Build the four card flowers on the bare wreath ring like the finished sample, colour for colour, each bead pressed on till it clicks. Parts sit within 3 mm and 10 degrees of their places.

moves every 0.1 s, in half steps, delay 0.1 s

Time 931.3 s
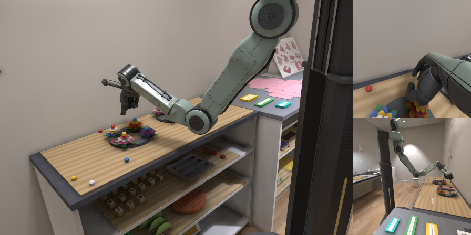C521 R436607545474596508509495599011t522535629i524578631m508552589r486549580e519590473

R413518463501520502500
R427528468501516502500
R445538477501514502500
R468548486501510502500
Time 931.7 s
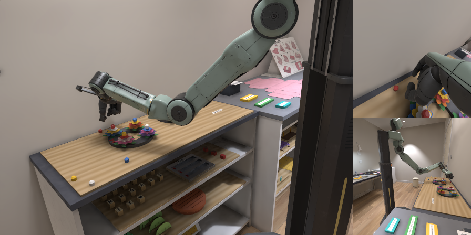C521 R414611536475596514526493596011t522535629i524578631m508552589r486549580e503579470

R485538493501506502500
hold
R500502500
hold
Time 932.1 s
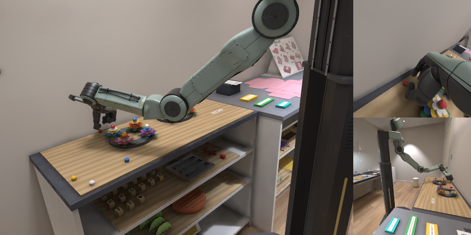C521 R409618534475595516532493594011t522535629i524578631m508552589r486549580e499575469

hold
R490504507
R478514513
R479528512
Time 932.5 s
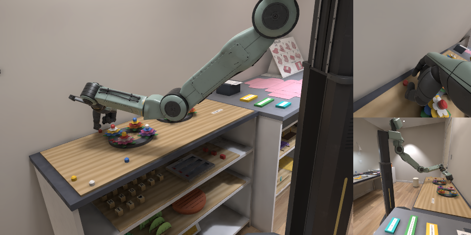C521 R408619534475595516532493595011t522535629i524578631m508552589r486549580e499574469

R489542505
R498536501
R500520500
R500508500
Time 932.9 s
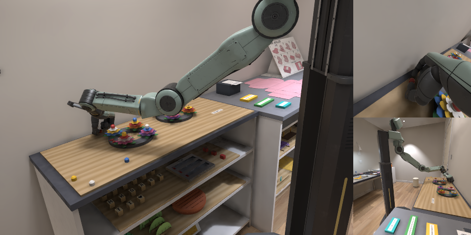C521 R405626536475596516532493595011t522535629i524578631m508552589r486549580e496570471

R500502500
hold
Rt500502500i500497500
Rt500505500i500495500
Ri501495500
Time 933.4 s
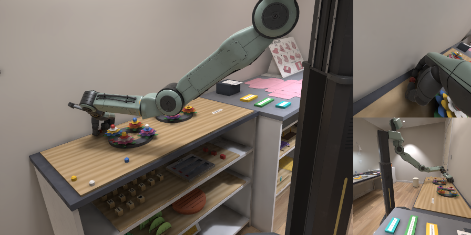C521 R405627536475595516532493595009t522536628i524576631m508552589r486549580e496570471

Ri501495500
Rt500497500i500499499
Rt500501499i500497498m500500498r500500498
Rt501505497i501494496m500499496r500500496
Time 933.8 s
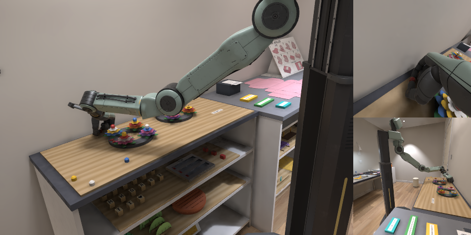C521 R405627536475595516532493595005t522539628i524573631m508552589r486549580e496570471

Rt500507497i501493497
Rt500507498i501493498m500500496r500500497
Rt500504499i500496499m500500496r500500497
Rt500502500i500497500m500500496r500500497
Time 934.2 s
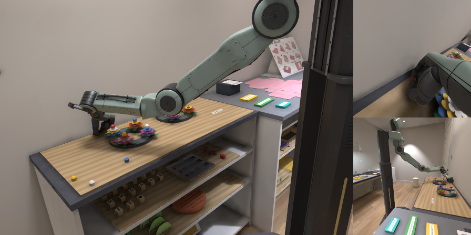C521 R405627536475595516532493595003t522539627i524571630m508552584r486549575e496570471

Rm500500496r500501497
Rt501502499i501497498m500500496r500501497
R500496500m500501497r500501497
R500482500
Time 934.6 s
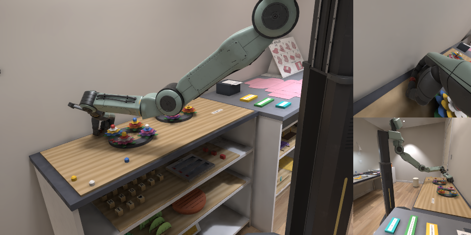C521 R405627536475595516532493595004t522539628i524571630m508552579r486550571e496570471

R506464505500498500500i500497499m500502498r500501498
R522450514500494500500
R536442524498492501500t500503499r500501499
R554448535498492501500t501504499
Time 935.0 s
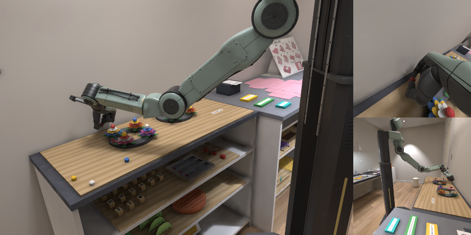C521 R407620537474595515530493595005t523538628i524571630m508554577r486551569e498573471

R570462548500490500500t501505498i501495498r500501499
R582476558502488499500t501506498m500500499
R587484561500488500500t500507497i501494497
R590492562500488500500t500508497i501493497
